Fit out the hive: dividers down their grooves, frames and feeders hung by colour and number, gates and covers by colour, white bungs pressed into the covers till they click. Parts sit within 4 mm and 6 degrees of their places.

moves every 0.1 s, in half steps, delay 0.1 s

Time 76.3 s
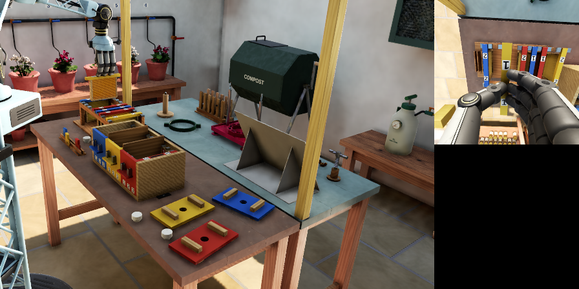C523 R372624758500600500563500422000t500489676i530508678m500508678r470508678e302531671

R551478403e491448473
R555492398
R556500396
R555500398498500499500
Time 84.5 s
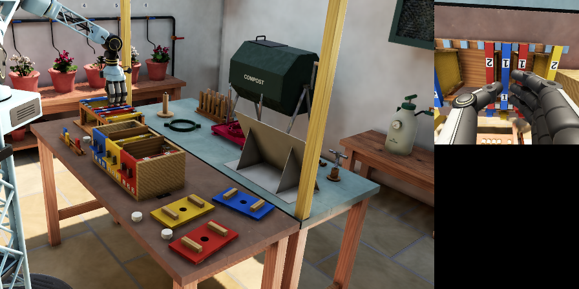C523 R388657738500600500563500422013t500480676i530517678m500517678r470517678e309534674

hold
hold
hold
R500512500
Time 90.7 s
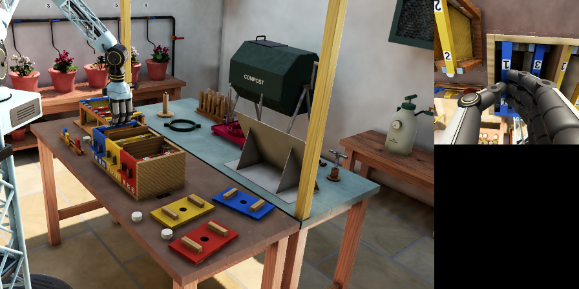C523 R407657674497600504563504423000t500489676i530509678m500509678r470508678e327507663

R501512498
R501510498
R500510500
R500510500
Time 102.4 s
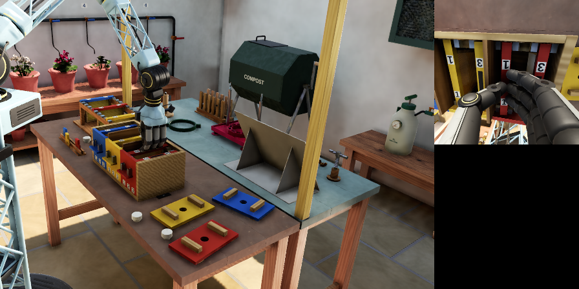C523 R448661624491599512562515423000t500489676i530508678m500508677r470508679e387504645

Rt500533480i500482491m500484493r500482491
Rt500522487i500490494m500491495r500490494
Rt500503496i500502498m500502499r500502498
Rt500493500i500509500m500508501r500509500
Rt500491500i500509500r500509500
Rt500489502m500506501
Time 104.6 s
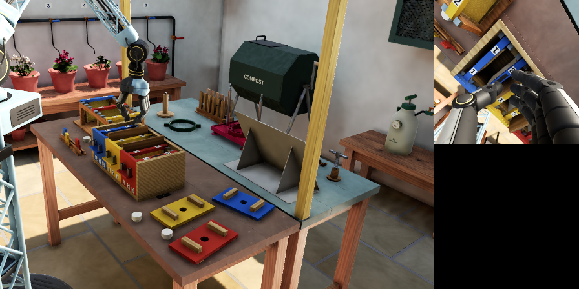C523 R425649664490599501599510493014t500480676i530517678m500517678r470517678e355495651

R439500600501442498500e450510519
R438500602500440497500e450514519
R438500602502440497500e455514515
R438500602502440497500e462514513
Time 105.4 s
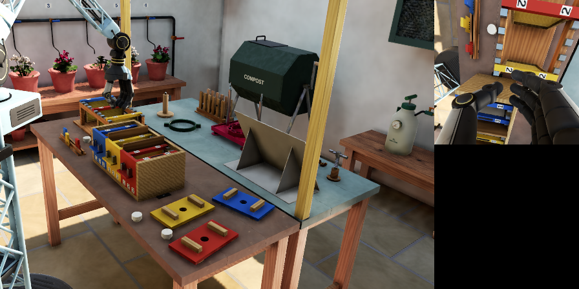C523 R400649706496600494570507571013t500480676i530517678m500517678r470517678e337501658

R438500599503440500500e479524517
R437502600503440500500e484528518
R439500600504440501500e485528519
R441500598504442501500
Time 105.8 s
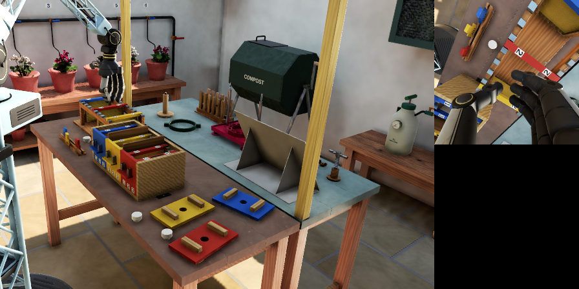C523 R387649727499600495534506594013t500481676i530517678m500517678r470517678e332506662

R439500600504442501500
R439500600506440499500
R439500600504440501500
R439500600504440501500
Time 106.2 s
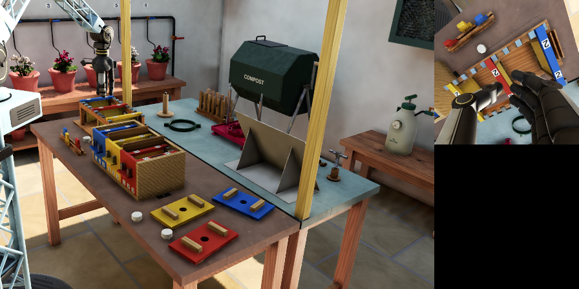C523 R374649750501600497485503599013t500481676i530517678m500517678r470517678e331514667

R441502598504442501500
R442506594503444502500
R450516580503452502500
R468536554503468502500
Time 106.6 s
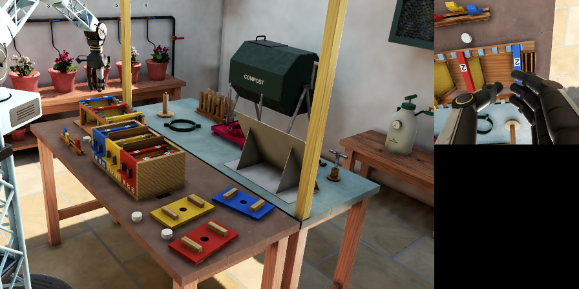C523 R362650771501600498447502585013t500481676i530517678m500517678r470517678e332526673

R483544528504482501500
R495530509
Re495508503
hold
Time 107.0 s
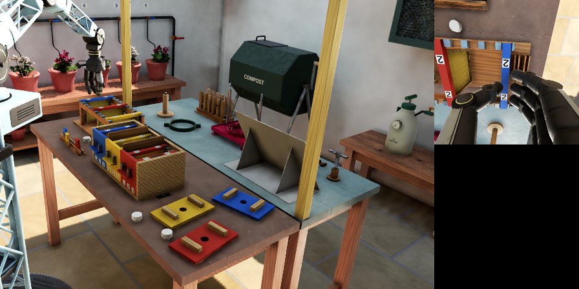C523 R358657776501600500437501578013t500481676i530517678m500517678r470517678e333535677

hold
R500512500
R500526500
R501530498499500502500
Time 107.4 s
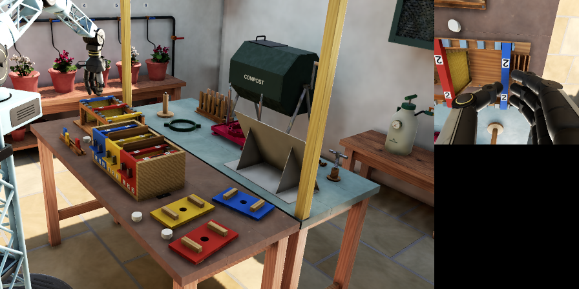C523 R358657776501600500437500578013t500481676i530517678m500517678r470517678e332535677

R500520500
R501510498
hold
hold
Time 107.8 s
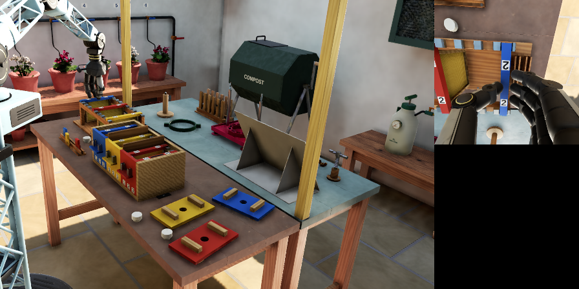C523 R358662776500600500437500578013t500481676i530517678m500517678r470517678e333539678

hold
Rt500502500i500499500m500498500r500499500
Rt500505500i500496500m500495500r500496500
Rm500495500
Rt500505500i500496500m500495500r500495500
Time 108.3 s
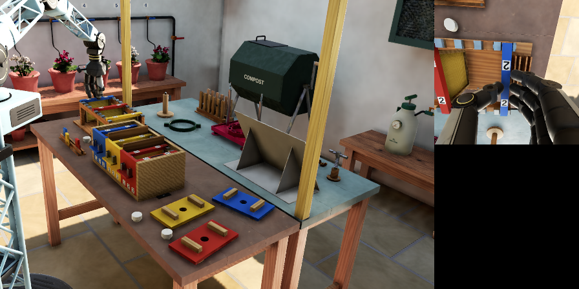C523 R358662776500600500437500578008t500483676i530515678m500514678r470515678e333538678

Rt500505500i500496500m500495500r500495500
Rt500505500i500496500m500495500r500495500
Rt500505500i500495500m500495500r500495500
Rt500504500i500495500r500496500
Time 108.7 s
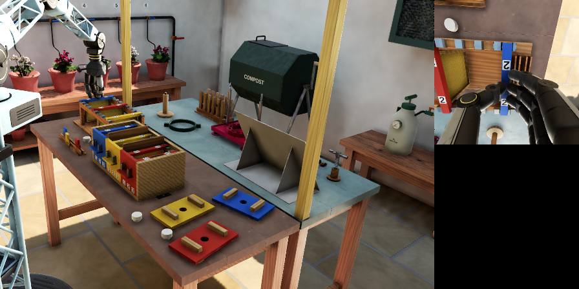C523 R359661776500600500437500578000t500487676i530511678m500510679r470510678e333538678

Rt500512495i500494498m500492497r500494498
Rt500524486i500489494m500485493r500488494
Rt500534478i500483491m500480489r500482490
Rm500480490r500482491
Rt500533479
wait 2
R500488500
R500470500
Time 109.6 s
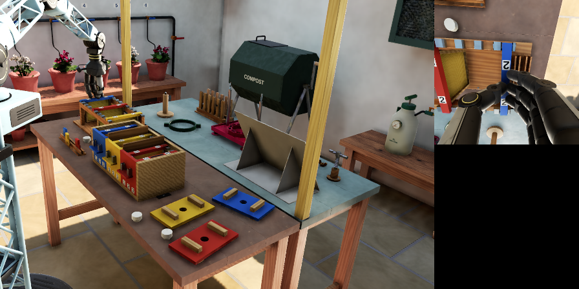C523 R358661776500600500437500578000t500489676i530508678m500508679r470508678e333538678

R500440500
R500416500e490456484
R500396500
R500390500
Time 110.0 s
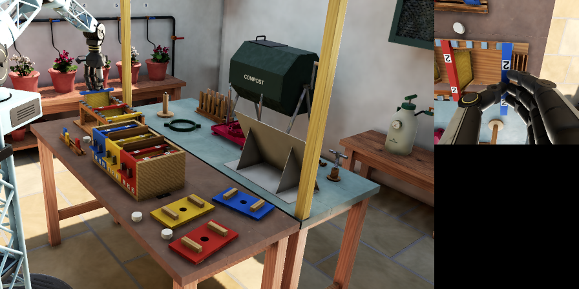C523 R359651776500600500437500578000t500489676i530508678m500508679r470508678e332532675

R502386497
R506390489
R520414462
R536442432
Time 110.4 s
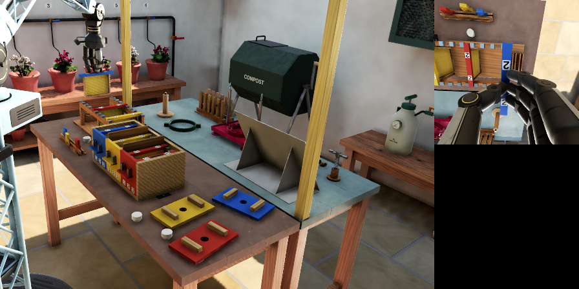C523 R359625775500600500437500578000t500489676i530508678m500508679r470508678e332520670

R549470409
R552488401e505424448
R552500398
R551500400
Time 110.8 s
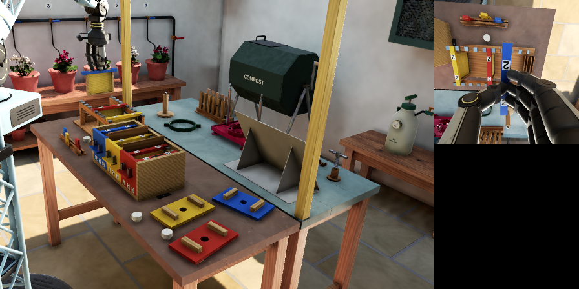C523 R368620758500600501437499578000t500489676i530508678m500508679r470508678e333502659

R553498400
R555498398
R552500398498500499500
R552500398
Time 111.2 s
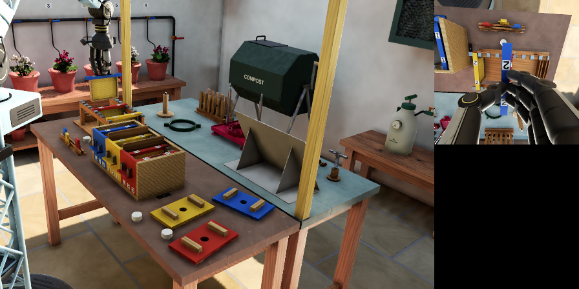C523 R379620734500600501437499578000t500489676i530508678m500508679r470508678e337490649

R552498398
R553498400e519462454
R553498400e519466456
R553500400e522468456
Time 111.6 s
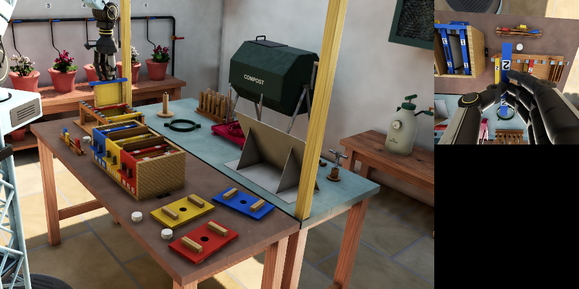C523 R390620713500600501437499578000t500489676i530508678m500508679r470508678e342480638

R553498400
R553500400
R552498398
R552500398
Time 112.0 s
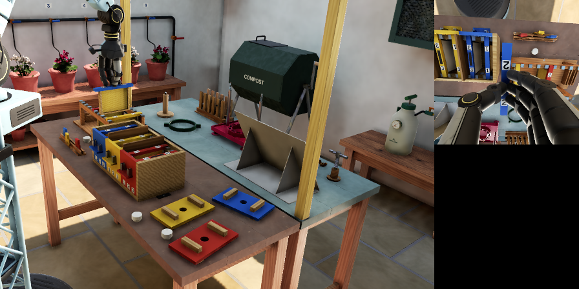C523 R401620692500600501437500578000t500489676i530508678m500508679r470508678e347473628

R553506400
R550518407
R536550432
R519580459e534528537
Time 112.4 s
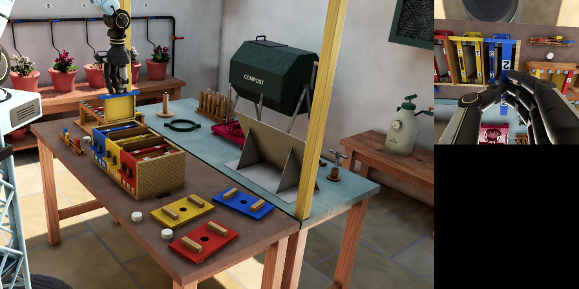C523 R411623672500600501437499578000t500489676i530508678m500508679r470508678e353469619

R508588483e531538552
R501576496
R500572497
R500576500
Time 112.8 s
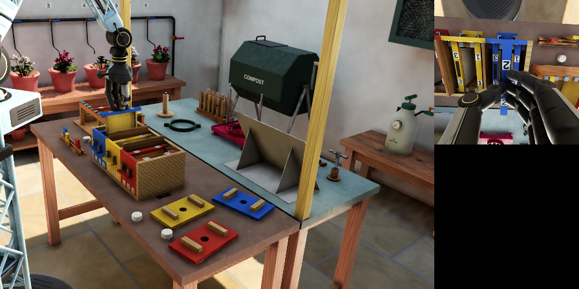C523 R412640668500600500437500578000t500489676i530508678m500508679r470508678e360475627

R500574500
R500560500
R500534497
hold
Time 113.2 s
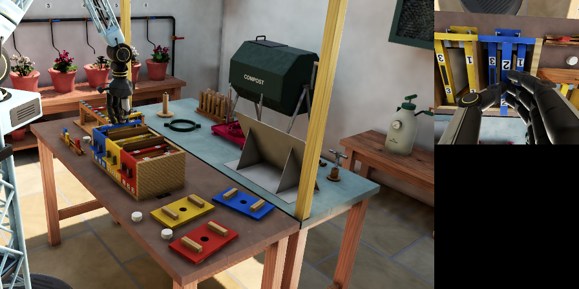C523 R412654668500600500437500578000t500489676i530508678m500508679r470508678e368484635

hold
R500498500
hold
R500504500
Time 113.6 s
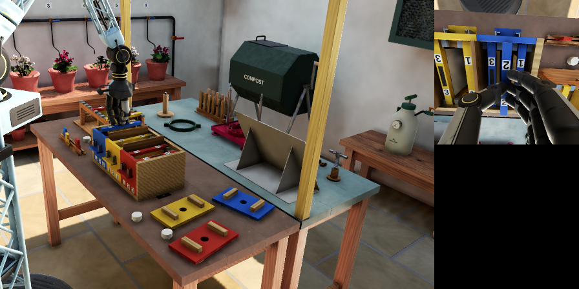C523 R412655668500600500437500578000t500489676i530508678m500508679r470508678e369484635

R500508500
R500512500
R500512500
R500512500
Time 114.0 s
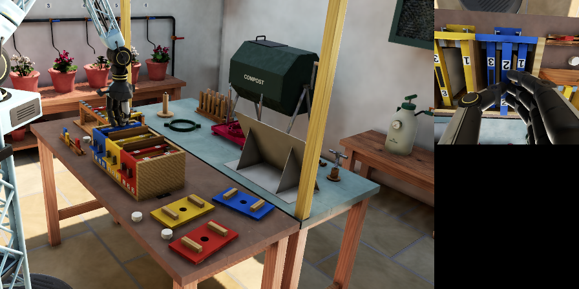C523 R412656669500600500437500578000t500489676i530508678m500508679r470508678e369485636

R500510500
R500512500
R500512500
R500512500
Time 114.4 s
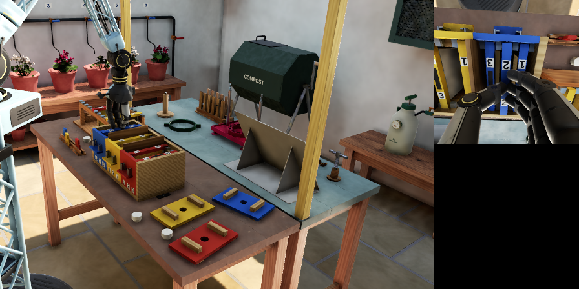C523 R412659669500600500437500578000t500489676i530508678m500508679r470508678e371487637

R500510500
R498510499
R498510499
hold
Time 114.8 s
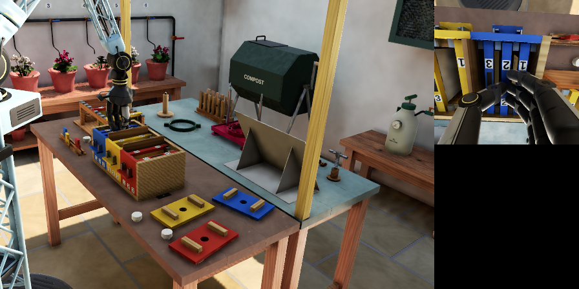C523 R412662669500600500437500578000t500489676i530508678m500508679r470508678e372489638

hold
R500500500
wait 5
Rt500531481i500485492m500482491r500484492
Rt500517490i500493496m500492495r500493496
Rt500500497i500504499m500503498r500504499
Rt500492500i500508500m500508500r500508500
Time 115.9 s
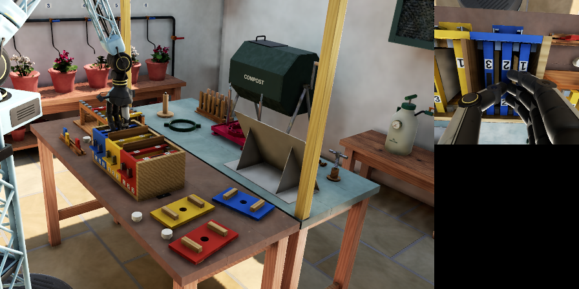C523 R412662669500600500437500578000t500490676i530509678m500509678r470509678e373489638

Rt500490501i500508501r500509500
Rt500492502r500506501
hold
hold
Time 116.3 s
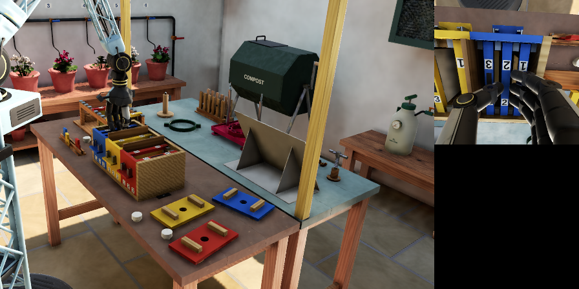C523 R412662669500600500437500578011t500482676i530517678m500516678r470517678e373489638

R500492500m500501500
R500476500i500499500
R498458506
R492440519r500499500
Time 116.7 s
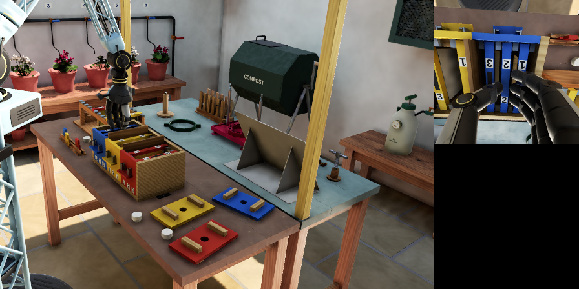C523 R412659669500600500437500578013t500481676i530517678m500517678r470517678e372487637

R484442543
R471466569
R464490591i500501500
R458500602
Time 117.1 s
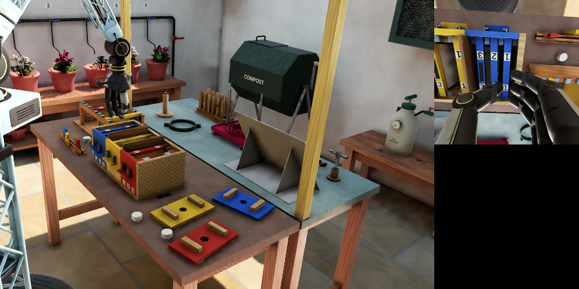C523 R408649679500600500437500578013t500481676i530516678m500517678r470517678e363483636

R458500602e453530547
R458500602
R460500603
R458502602
